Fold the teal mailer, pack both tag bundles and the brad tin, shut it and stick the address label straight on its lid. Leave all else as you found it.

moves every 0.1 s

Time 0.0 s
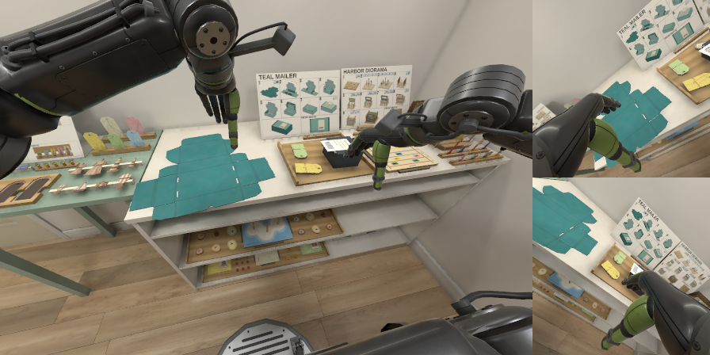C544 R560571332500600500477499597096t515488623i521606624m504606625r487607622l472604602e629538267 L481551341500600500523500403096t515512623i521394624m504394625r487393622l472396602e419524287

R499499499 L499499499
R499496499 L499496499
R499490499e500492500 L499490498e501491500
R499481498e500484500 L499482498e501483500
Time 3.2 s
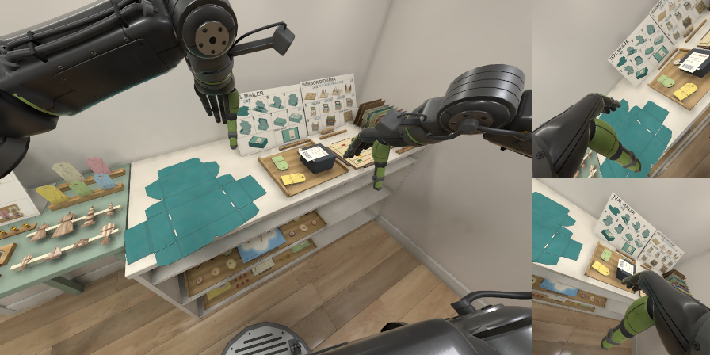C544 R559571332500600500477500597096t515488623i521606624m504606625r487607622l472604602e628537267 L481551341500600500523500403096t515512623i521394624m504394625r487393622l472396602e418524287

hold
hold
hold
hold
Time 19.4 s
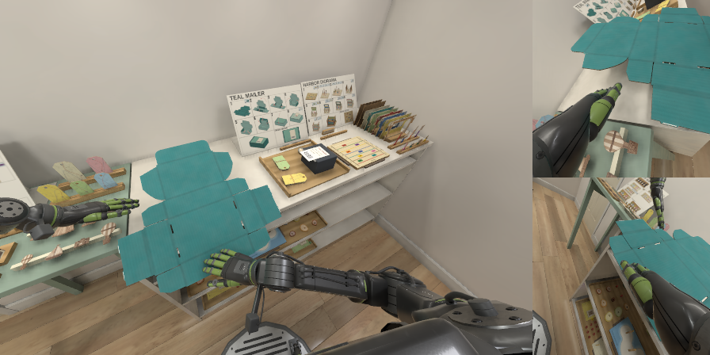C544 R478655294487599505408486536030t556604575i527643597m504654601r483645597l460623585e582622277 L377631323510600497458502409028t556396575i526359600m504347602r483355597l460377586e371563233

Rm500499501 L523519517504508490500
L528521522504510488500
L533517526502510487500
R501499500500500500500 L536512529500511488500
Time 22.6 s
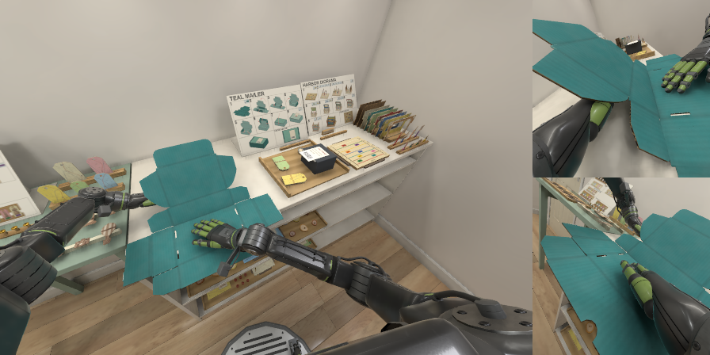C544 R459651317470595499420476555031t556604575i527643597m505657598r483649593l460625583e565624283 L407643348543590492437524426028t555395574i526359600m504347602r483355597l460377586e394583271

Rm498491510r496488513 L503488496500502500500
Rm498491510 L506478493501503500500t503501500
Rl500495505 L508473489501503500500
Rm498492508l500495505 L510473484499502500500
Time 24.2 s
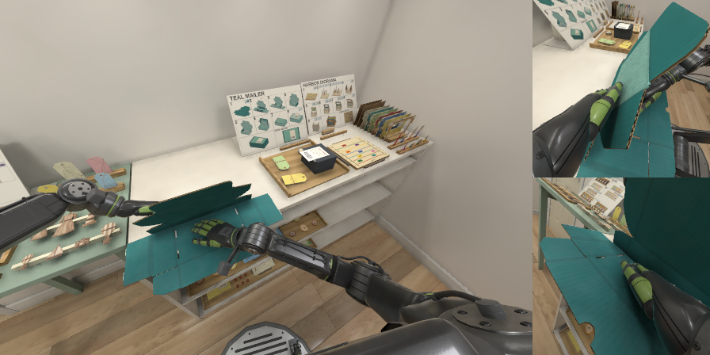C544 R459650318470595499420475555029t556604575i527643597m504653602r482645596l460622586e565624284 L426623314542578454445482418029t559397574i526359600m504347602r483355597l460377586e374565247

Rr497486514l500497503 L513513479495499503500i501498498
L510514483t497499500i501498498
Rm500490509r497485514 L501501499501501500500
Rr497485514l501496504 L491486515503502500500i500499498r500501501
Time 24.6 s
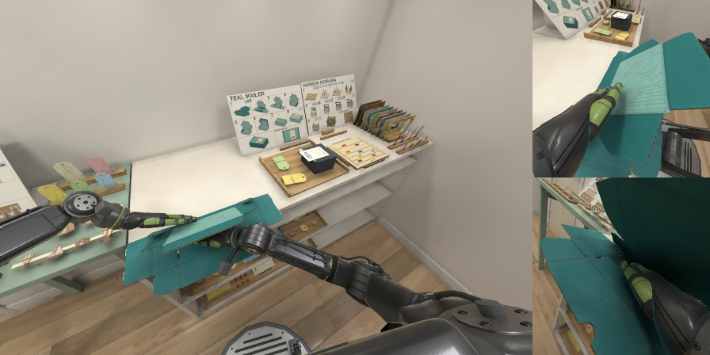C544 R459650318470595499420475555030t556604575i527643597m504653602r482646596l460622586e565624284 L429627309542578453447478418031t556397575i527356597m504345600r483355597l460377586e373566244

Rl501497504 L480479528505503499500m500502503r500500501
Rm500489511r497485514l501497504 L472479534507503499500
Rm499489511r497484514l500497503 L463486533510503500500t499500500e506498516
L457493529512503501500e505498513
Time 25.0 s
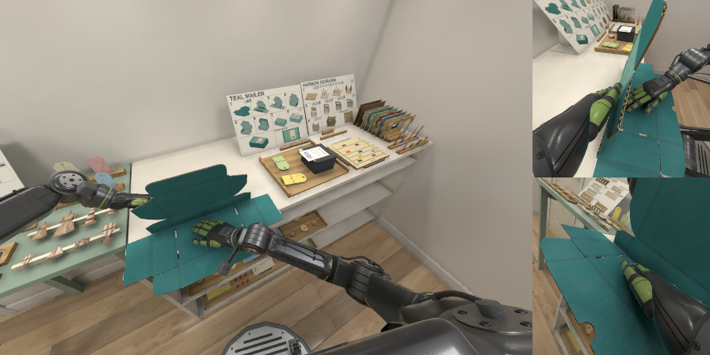C544 R458650318470595499420475555029t556604575i527643597m505653602r482645597l460622586e565624284 L417619322540582459444487418029t555396574i526358599m504347602r483355597l460377586e375565250

Rm499490510 L452500517512502503500t499499500
Rl500498502 L449504505513501504500t501500500
L448505495513501505500m500500499
Rr497484514 L449503487513501506500
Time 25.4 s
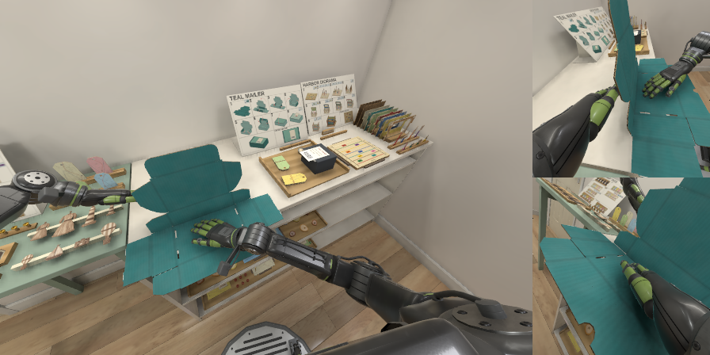C544 R458650317470595499420475555029t556604575i527643597m504653602r482645597l460622586e565624284 L395621326535590474442500419028t555396574i526358599m504347603r483355598l460377586e375566248

L454498477511501508500
Rm499491510r497484515 L459494471509500509500e488488465
L466493472507500508500e491490467
R506516495l500498502 L475493477505501506500e494492476
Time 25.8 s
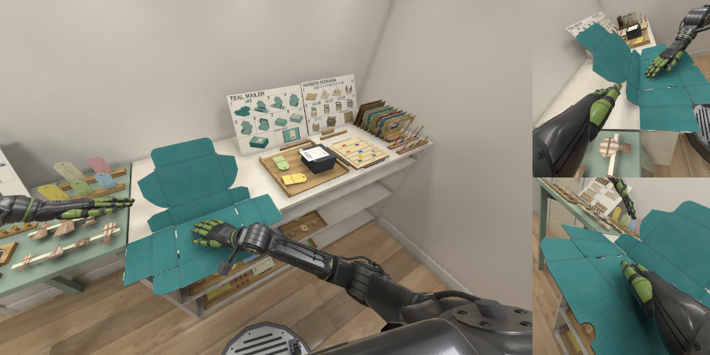C544 R459650318470595499420475555030t556604575i527643597m504653602r482645597l460622586e565624284 L377620315524596488441504419028t555396574i526358599m504347602r483355598l460377586e371563235

R506507496l500499502 L488494479502504507500e496493479
R506496495m500490510 L498491479500506509500
R508483491m500490510 L504488474499507511500
R510474486m500495505r499486512l500502498 L506485469499509512500
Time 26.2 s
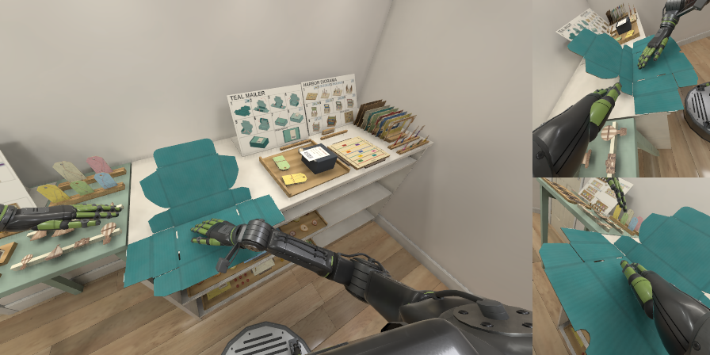C544 R460647316472596496420479556027t556604575i527643597m504648608r481640603l460621587e565622285 L374617307513598488436499423028t555396574i526358599m504347601r483355598l460377586e370559224

R510473484m500501499r500490508e501494508 L510485468499510513500
R508478486m500508492r502504497l500502497 L514485470498510513500
R505489492m501508492r502512490l500502498 L521485476497510513500
Rr502512489 L525486481497510512500
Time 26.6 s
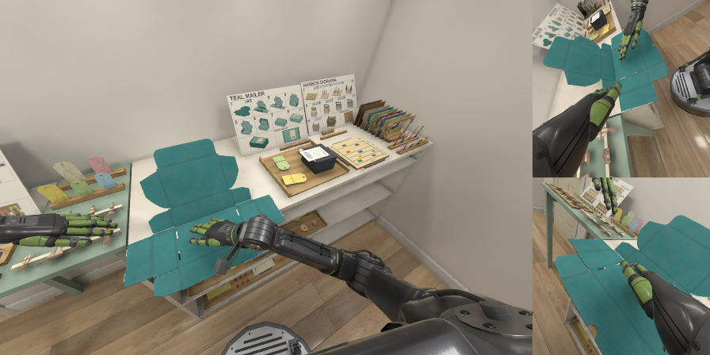C544 R463638311475597493419483557029t556604575i527643597m504652605r481635607l460622586e566621288 L378611293489598485426482435028t555396574i526358599m504347601r483355598l460377586e369556214

Rm500502497r501508493l500501499 L525488485497508510500
Rr500505494l500501498 L520490489497506508500
Rm500500499 L512494493
Rm500499500r500500499 L505498497499501501500
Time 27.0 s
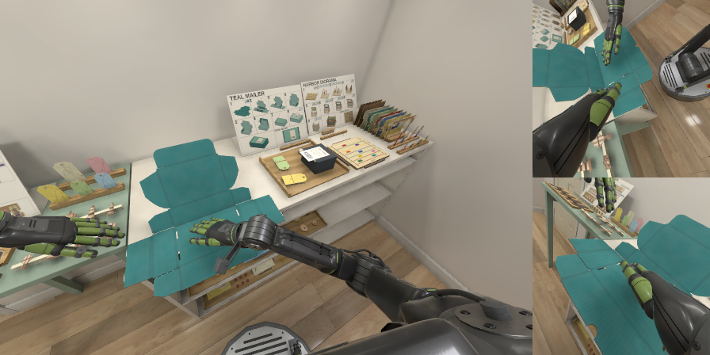C544 R463637311475597493419484557028t556604575i527643597m504651606r482642601l461623586e565621287 L386607288476596483423471443028t555396574i526358599m504347601r483355598l460377586e369555212

Rm500499500r500499500l499501499
Rm500504495r500503496
hold
Rl500501498
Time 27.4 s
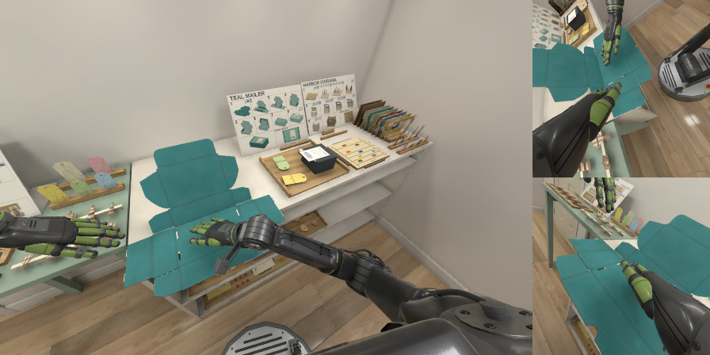C544 R463637310476597493419484557028t556604575i527643597m504650607r483641602l460623585e566621288 L386607288477596483423471443028t555396574i526358599m504347601r483355598l460377586e370555212

hold
L502499500
Rm500499500l500501499
Rm500503496
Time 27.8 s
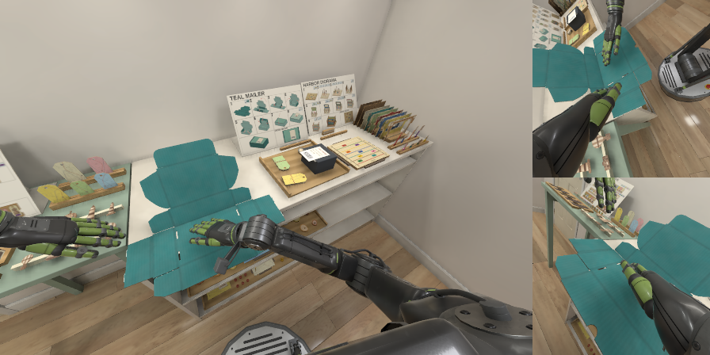C544 R463637310475597493419484557027t556604575i527643597m504649607r483642602l460622587e566621288 L386607288477596483423471443028t555396574i526358599m504347601r483355598l460377586e370555212

Rl500502498
Rl500502498
Lt504502501i500498497m500500501
Lt524521509i499500499m500503503r500501501
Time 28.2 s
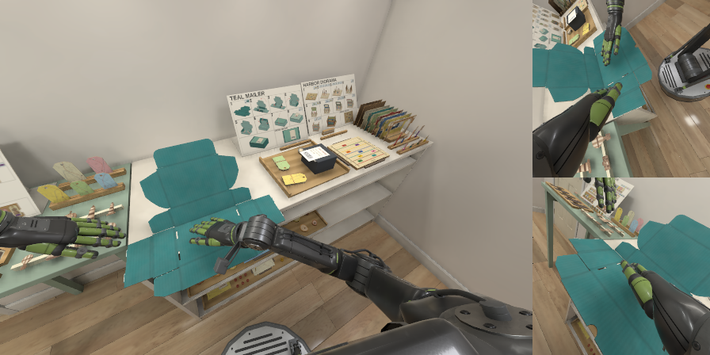C544 R463638310475597493419484557028t556604575i527643597m504650606r483642602l460624584e566621287 L386607288477596483423471443030t559398575i526359600m504347602r483355598l460377586e370555212

Lt529553525i497506504m500507504r501501501l501500499
Rm500499500l500499501 Lt508585537i496508505m500517505r503508505l505499499
Rm500503496 Lt465600530m500517503r504509504l507498498
Rl500499501 Lt435586509i498505503m500510501r503510504l507499500
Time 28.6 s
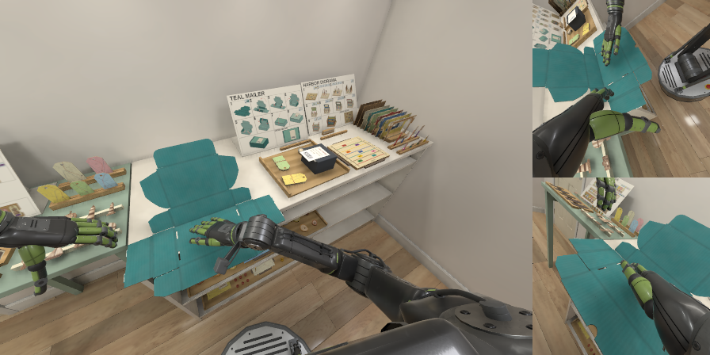C544 R463638310475597493419484557027t556604575i527643597m504649608r483642602l460623585e566621287 L386607288477596483423471443096t559499617i522367606m504366608r486365603l466376584e370555212

Lt446552494m500505500l504499500
Lt471524489i499502501r501503501l502499499
Lt490509492
Lt496503496l500499499
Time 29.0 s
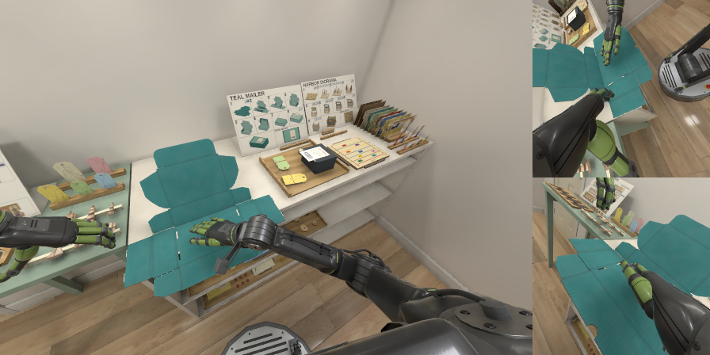C544 R463638310475597493419484557028t556604575i527643597m504650606r483642602l460623585e566621287 L386607288477596483423471443096t516536607i521370607m504369608r487369605l469375583e370555212

R508500495502498501500
R518503487506495503500
R528507480509493504500
R535510474511490505500
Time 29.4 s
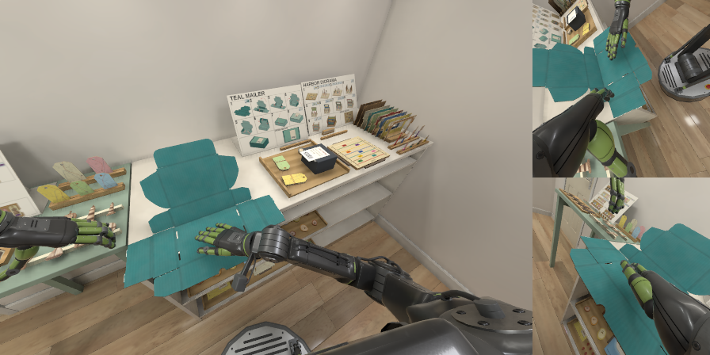C544 R471640305472596500416475548028t556604575i527643597m504650606r483642602l460623585e576621283 L386607288477596483423471443096t515536607i521370607m504369608r487369605l469375583e370555212

R538511471512489506500
R539512469512488506500
R535512466510489505500 L507500503501501499500t500498502i500502501m500501500r500505504l502504505
R529512460506489503500 L518502510502502497500t500493505i500505503m500504501
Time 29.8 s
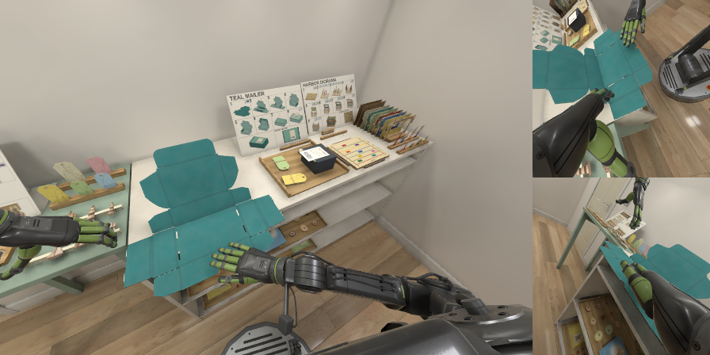C544 R486645292463592510412462528028t556604575i527643597m504650606r483642602l460623585e598616272 L388607290478596484422472444096t515535608i521371608m504370609r488372607l470377586e369555213

R521517459503491501500 L529504518503504495500t500497503i500506504m500505504r500505504l501504504
R513526466 L537506524504505493500t500491508i500511509m500511510r500505504l501505505
R502532479500501500500 L542507527505505492500t500492507i500510508m500510509r500512509l501510509
R489532497500505500500 L544506527505505492500t501491506i500510508m500512509r500512509
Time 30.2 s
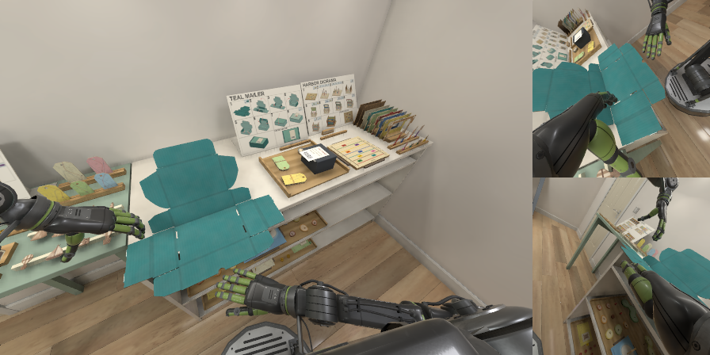C544 R489656280462592511411461524028t556604575i527643597m504650606r483642602l460623585e605615260 L404610300487599491416484448096t515525616i521383617m504381618r488382615l471386595e369558222

R480523510499507500500 L544506527505506492500t501494503i500511508m500513508r500512508l501510508e502505529
R476510515499507500500 L543507527505506492500t500496502i500512507m499513506r500513505l500511508
R482501513500505500500 L543508527505505493500t500496502i500514505m499513503r500513503l500510507
R492499507 L544509526504504494500t500494504i500512503m500511501r500511501l500508505
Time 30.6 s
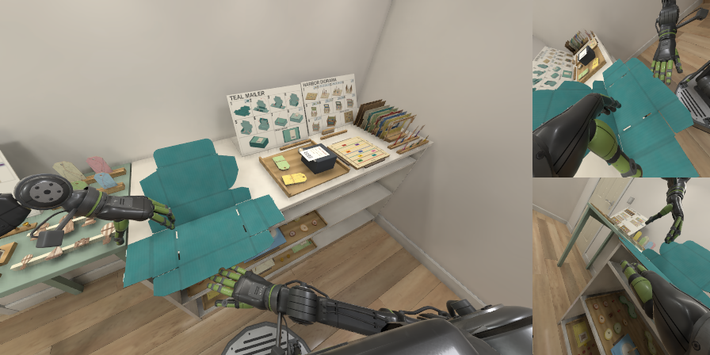C544 R481661285464592513413461532028t556604575i527643597m504650606r483642602l460623585e595623257 L423614312497600498411496454096t515518620i521399625m504398625r488398621l472399604e371561236

L545511525503503496500t500492504i500507501m500505500l500501501
L545513524502501498500t500488504m500503500l501502501
L544518523t500493502i500502500
L540522521t500480504i500510501m500507500e518510535
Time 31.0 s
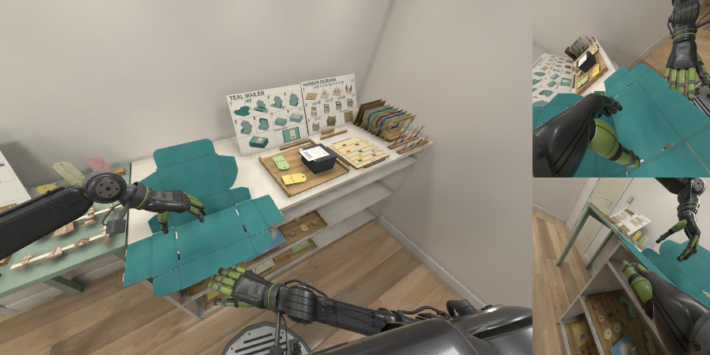C544 R481661285464592513413461531028t556604575i527643597m504650606r483642602l460623585e594623257 L441621323500600500410500456088t515507624i521405626m504403625r488402621l472401605e376566252

L531529516t500495501i500501500m500501500
L515535509t500484502i500505501m500503500
L504535503t500505498i500494499m500497500
L500525500
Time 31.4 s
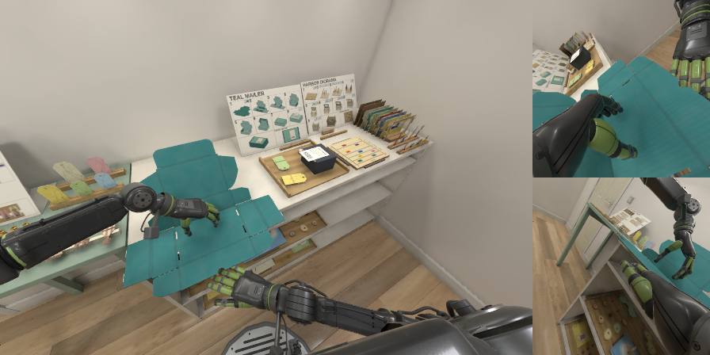C544 R481661285463592513413461531028t556604575i527643597m504650606r483642602l460623585e594623256 L447634327500600500410500456073t515495626i521408627m504406625r488402621l473402605e382573259

L499517499
L500513499
L500510499500500500500
hold
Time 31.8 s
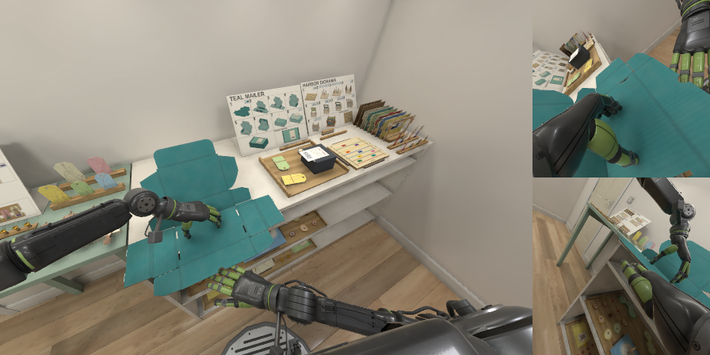C544 R481661285463592513413461531028t556604575i527643597m504650606r483642602l460623585e594623257 L447638328500600501410501456085t515504624i521403625m504405625r488402621l473402606e382575260

Lm499497501
hold
Lm499496501
hold
Lm499495501
R499500501
R499500502
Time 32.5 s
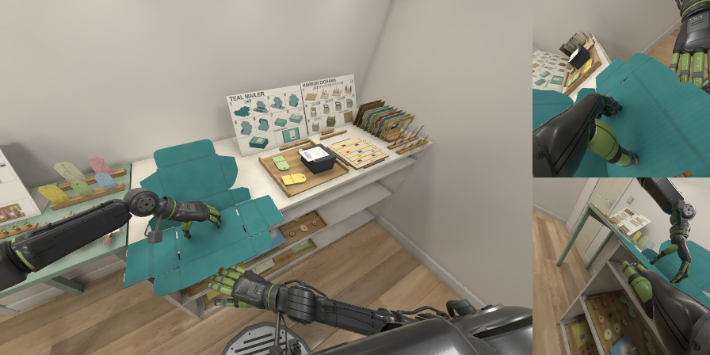C544 R481661285463592513413461531028t556604575i527643597m504650606r483642602l460623585e593623257 L447638328500600501410501456085t515504624i521403625m504405625r488402621l473402606e382575260

L499509498m499494502
Lt500499501
Lm499493502
R500498501 Lm499493501
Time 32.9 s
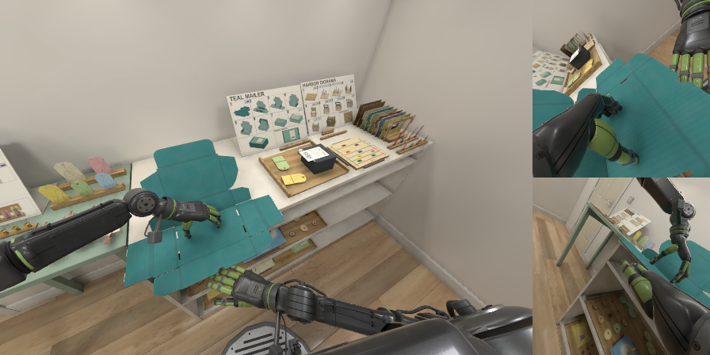C544 R481661286463592513413461531028t556604575i527643597m504650606r483642602l460623585e593623257 L447638328501600502410501456084t515503625i521403625m504405626r488402621l473402606e382575260

R498490501 Lm499492501
R496481502
R494475504 Lm499491500
R494474507501499500500 L498510499498499501500t500500499
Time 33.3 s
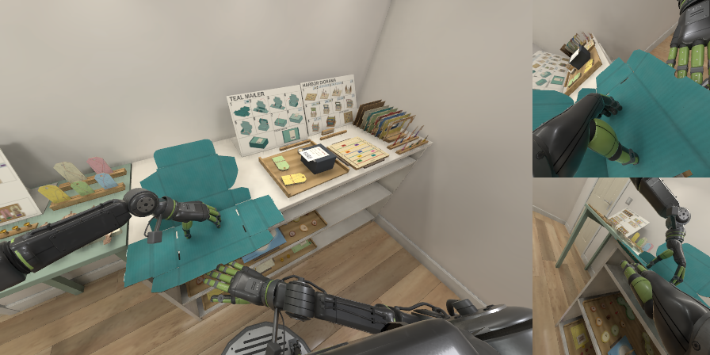C544 R479655286464592513413461532028t556604575i527643597m504650606r483642602l460621587e592623259 L447638328501600502410501456084t515503625i521403625m504405626r488402621l473402606e382575260

R493475511501498500500 L498510500
R493477515l500502498 L498510500498499501500m498492500
R492480519501498501500l499503497 L498509500
R490483522501498501500r499505494l499504496 L498510499498499501500
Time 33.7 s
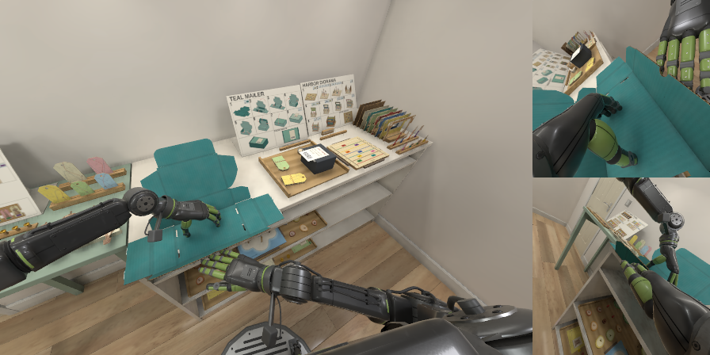C544 R476647292464592512413462530028t556604575i527643597m504650606r484639604l461618590e590623267 L446638329500600501411501454086t513503624i521403625m503401625r488402621l473402606e382575260

R489487524r498506492l499505494 L499510499
R489491525501499501500r498507491l498505493 L499510498498499501500t504500501m501495501
R489498525501499500500r497507491l498504494 L499509498498499501500
R489504525501499500500r496507490l498504494 L499509498t505501501m501497501
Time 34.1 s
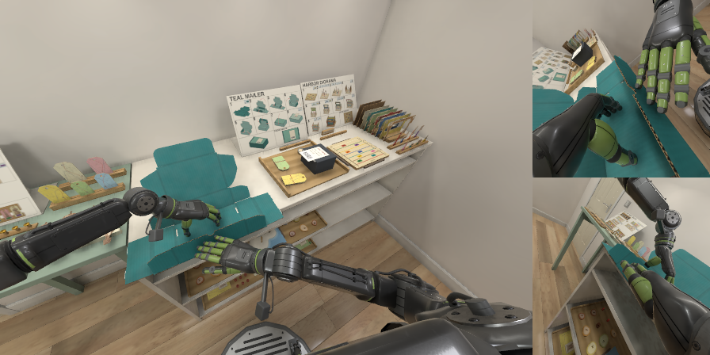C544 R472645301463592512412461528028t556604575i527643597m504650606r486642601l460622586e585621276 L446638330500600502412501453086t513503625i521403625m503400625r488402621l473402606e382575260

R490509522r495506490l499503496 Lt505501500m501498501
R492510518r494505492l500501499 Lt504500500
R498500506r494500496 Lt502494501i500503501m500501501
R505487494m499504495r495501496 L499509497498499501500t501488501i500506501m500503500
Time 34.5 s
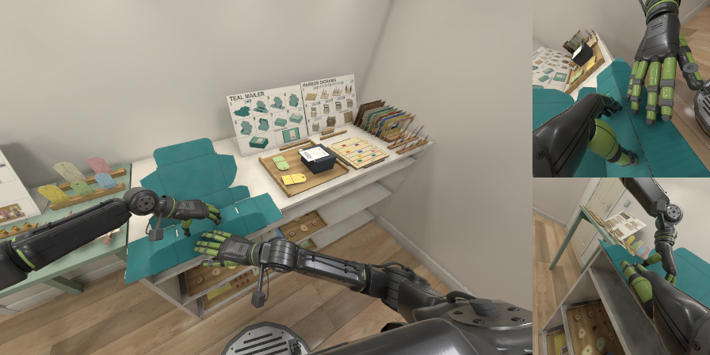C544 R470645305462592513412460527028t556604575i527643597m505650606r482647593l460623585e583621280 L446638330501600501412501453086t514503624i521405626m504400625r488402621l473402606e382575260

R510476485r497500498l499500499e508498499 Lt501487501m500504500
R512471480r497500500l499501498 Li500504500
R510474482m500499500r499500501 Lt502489501i500503500
R509479489r502498504l500499500 L499509497t502492501i500502500
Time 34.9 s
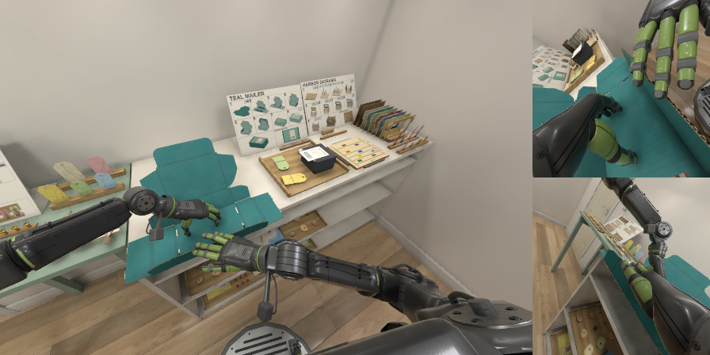C544 R474634298462592512412460528027t556604575i527643597m504649608r479647592l460622586e586620278 L446638330500600501412501452084t513502624i521406626m504400625r488402621l473402606e382575260

R515486503499498498500m500504495r503498504 Lt502495501i500501500m500503501
R523490516498497496500m500505495r503498504 Lt502496501i500499500
R532492526498495494500r502498504l500503496 Lt502498500
R538491531498494493500m500503496 Lt502499500
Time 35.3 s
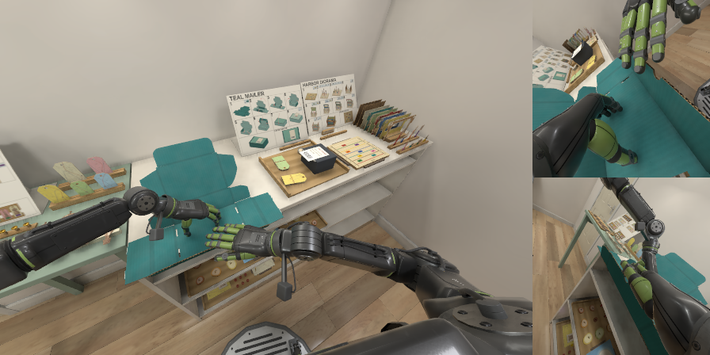C544 R485630305468594509409467523029t556604575i527643597m504652604r483645597l461620589e594611285 L446638329500600501412501452084t514502624i521406626m504400625r488402621l473402606e382575260

R541490534498494493500m500503496r500500501 L499509497499500500500i500498500m500502501
R541489535498494493500m500501499 Lt501499501
R541489535498494493500 Lt501499501
R539490535498494493500
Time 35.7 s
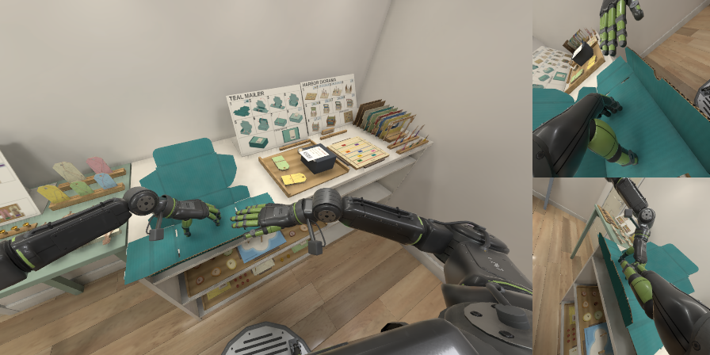C544 R503625320477597504404477516030t556604575i527643597m504654602r482645598l461621588e607592292 L446638329500600501412501452085t514503625i521404626m504401625r488402621l473402606e382575260

R535492539498494491500m500501498 Lt501497500m500501500
R528495543499493491500 Lt502492501i500503500m500503500
R519498548499491491500 Lt502491501i500504500
R512501551500491490500m500501498 Lt502493501i500502500
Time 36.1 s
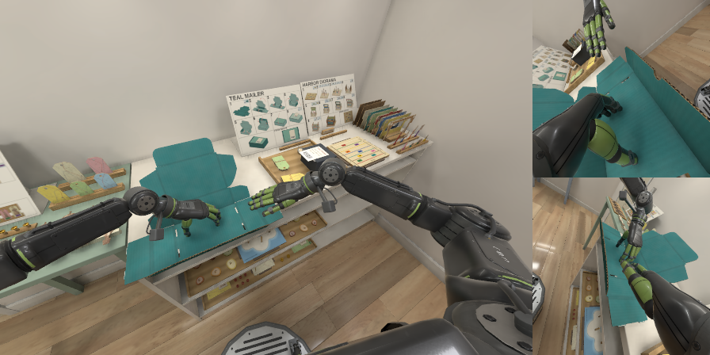C544 R514624339489599501401489505029t556604575i527643597m504652604r482645598l461621588e606585297 L446638329500600501412501452085t514503624i521405625m504401624r488402621l473402606e382575260

R508503552500491489500m500501498 Lt502495501i500501500m500502501
R507504553500491489500m500502497 Lt501496501
R503506552500492491500 Lt501497501i500499500
R499510551501494492500m500503496 Lt501498500
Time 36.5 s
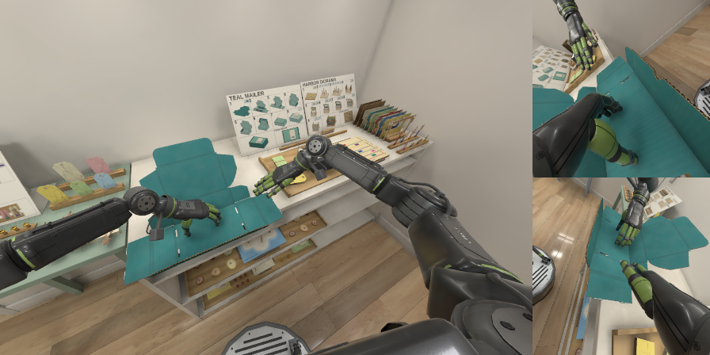C544 R517627362503600500400503492028t556604575i527643597m504651605r482645598l461621588e590584310 L446638329500600501412501452085t514503625i521405625m505401625r488402621l473402606e382575260

R489516548501497494500 Lm499501501
R481521543501500497500
R478522534 Lt501498501
R480519526 Lt501499501
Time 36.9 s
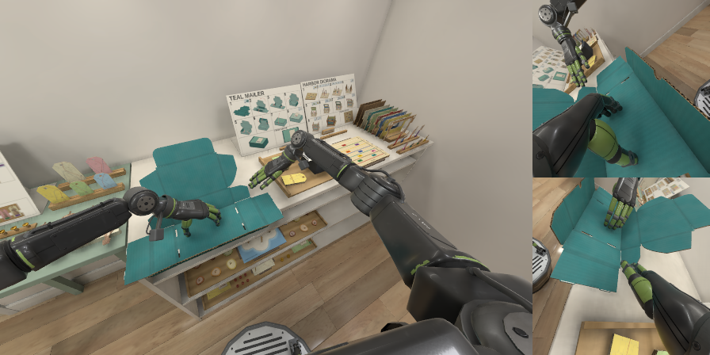C544 R510635378506600499401506490028t556604575i527643597m504651605r482645598l461621588e567582318 L447638329500600501412501452085t514503624i521404625m504401625r488402621l473402606e382575259

R481516521
R478514512502498499500
R474512501502495499500 Lt501496500i500501500
R481507497501496500500 Lt501494501i500502501m500502501
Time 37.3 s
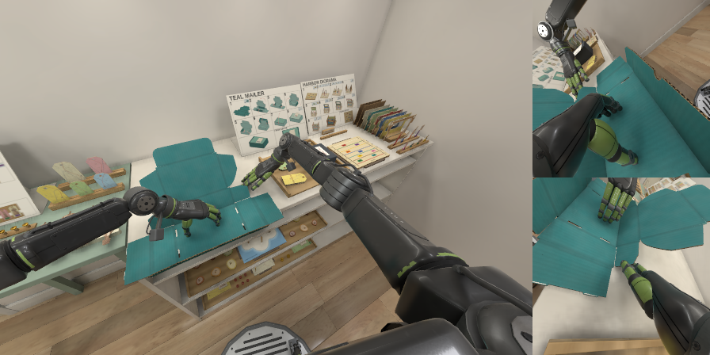C544 R500641382507600501401507486028t556604575i527643597m504651605r482645598l461621588e548578320 L447638329500600501412501452085t514503624i521405625m504401625r488402621l473402606e382575260

hold
R500500500 Lt501496501
Lt501495501i500501500
R500499499 Lt501490501i500503500m500504501
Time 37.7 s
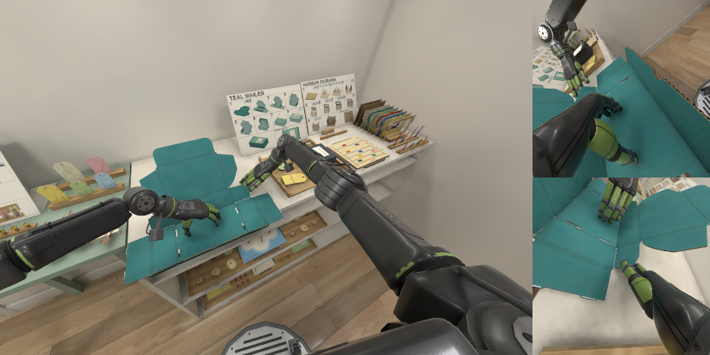C544 R499641382506600501401506486028t556604575i527643597m504651605r482645598l461621588e544578320 L446638329500600501412501452084t514502625i521406626m505401625r488402621l473402606e382575260

Lt502488501i500504500m500505500
hold
Lt501490501i500503500m499504500
Lt501493501i500501500
Lt501495501m500501501
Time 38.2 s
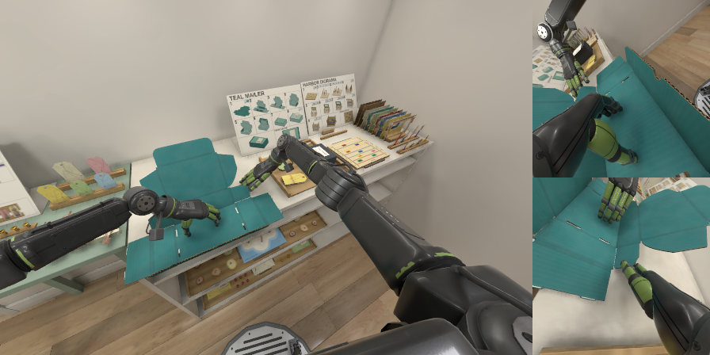C544 R500641382507600501401507486028t556604575i527643597m504651605r482645598l461621588e545578320 L446638329500600501412500452082t514501625i521406626m504402625r488402621l473402606e382575260

R501499498 Lt501497500i500499500
Lt501498500m500500501
Lt501499500
Li500499500
Li500499500
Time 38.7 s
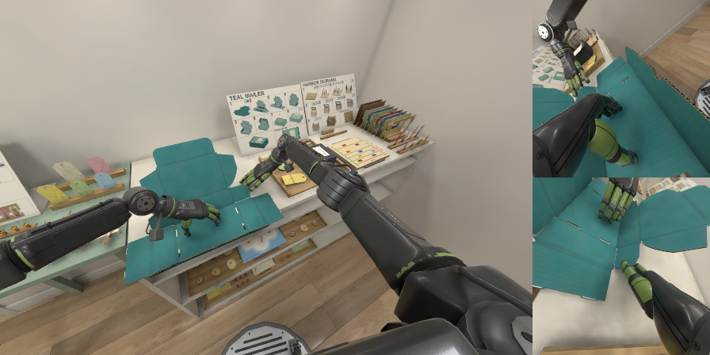C544 R500641382507600501401507486028t556604575i527643597m504651605r482645598l461621588e546578320 L446638329500600501412501452083t514502624i521405626m505403625r488402621l473402606e382575260

R502499496500499500500 Lt501500501i500499500
R508499488500496500500
R513500481500495500500 Lt501500500
R511500476500497500500e540514494 Lt501498500i500501500
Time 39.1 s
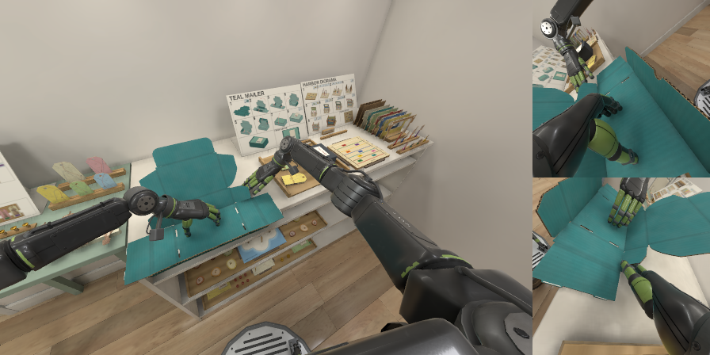C544 R503641376507600502402507481028t556604575i526643597m504651605r482645598l461621588e555583319 L446638329500600501412501452084t514503625i521404626m505404625r488402621l473402606e382575260

R506499474500498500500 Lt501493500i500503500m499500500
R501499472 Lt501494501m499500501
R498499473 Lt501496501i500500501
R495499474i501501500 Lt501497501i500499500m500500501
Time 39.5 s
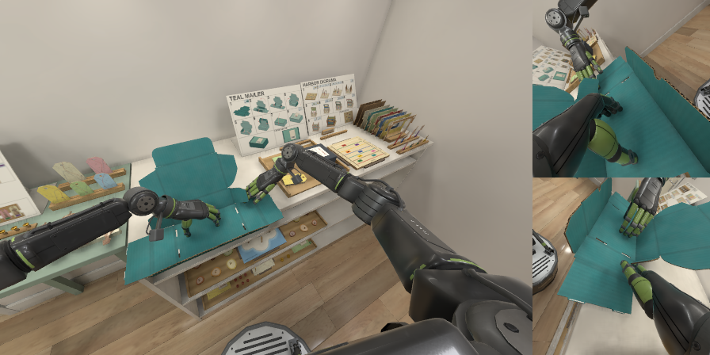C544 R504641366507600502402507480028t556604575i526643597m503651605r482645598l461621588e569587316 L446638329500600501412501452083t514502625i521406626m504403625r488402621l473402606e382575260

R493498474i502501499 Lt501498501
R491499474 Lt501497500
R488498477m502503496
R484498480
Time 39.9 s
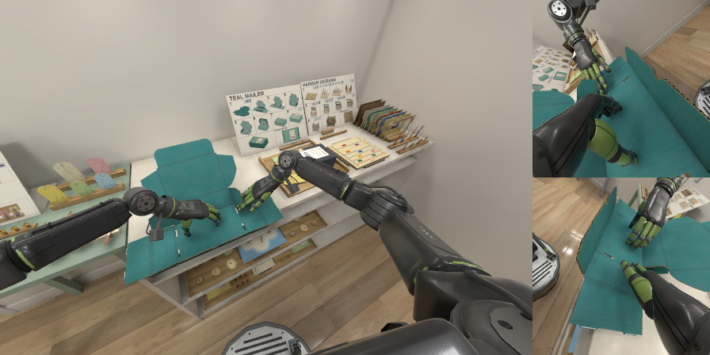C544 R499640356507600502402507481028t556604575i528644596m505651605r481643599l461621588e574590313 L446638329500600501412501452084t514503624i521405626m504403625r488402621l473402606e382575260

R481498483m501503495r500501499 Lt501497500
R477499488i499500500m500503496r502501498 Lt501498501
R481495493m499501499r502504495
R498486498r502503497e502492504 Lt501499501i500499500
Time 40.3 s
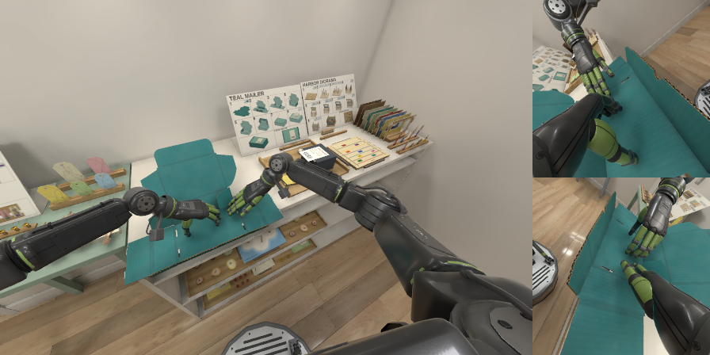C544 R492639351507600502402507480029t556604575i527644596m504651605r483644598l461621588e571591313 L446638329500600501412501452084t514503625i521405626m505404625r488402621l473402606e382575260

R513474499r500502497 Le501500502
R520462498m500501498r500501498 Lt501499500
R519458494497502500500r499501499 Lt501497500i500501500
R519464487493505498500m500502497r499500501 Lt501496500
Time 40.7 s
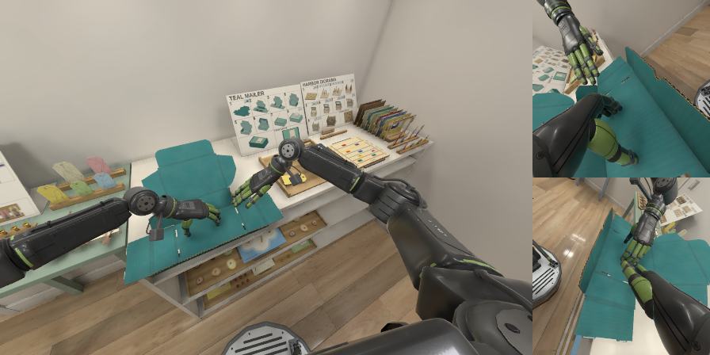C544 R500624349507600499402507482028t556604575i527644596m504650606r483646596l461621588e579585314 L446638329500600501412501452084t514503624i521404626m504404625r488402621l473402606e382574260

R518475481489507497500 Lt501497500
R517483479486509496500
R516489478485510496500 Lt501499501i500499500
R515492478485510496500
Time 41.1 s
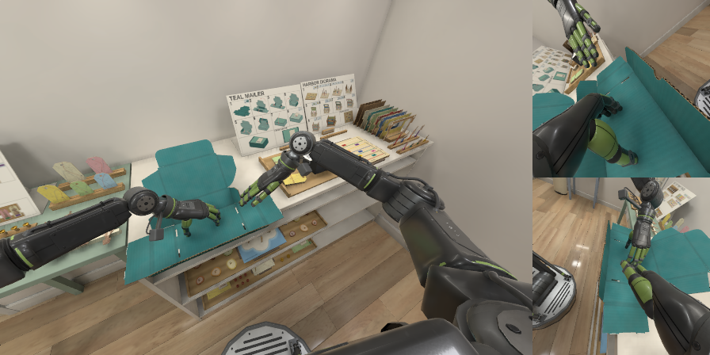C544 R507617341510598481401509492028t556604575i527644596m504650606r482645597l461621588e585582313 L446638329500600501412501452084t514503624i521405626m504403625r488402621l473402606e382574260

R515492477485510496500
R515491478485510496500 Lt501499500
R515492478486509496500 Lt501497500i500501500
R515492478486509496500
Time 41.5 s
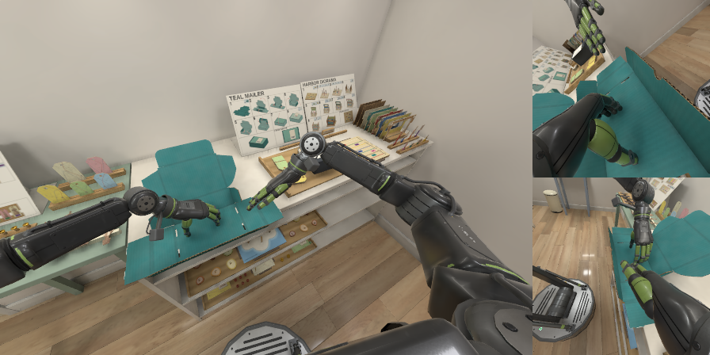C544 R514613329512590457401515505028t556604575i527644596m504650606r482645597l461621588e591582310 L446638329500600501412501452084t514503624i521404626m504404625r488402621l473402606e382574260

R516492477485510496500e518496490
R515492477485510497500e519495489 Lt501498500
R515493477485510497500 Li500499500
R515493477485510496500 Lt501499501
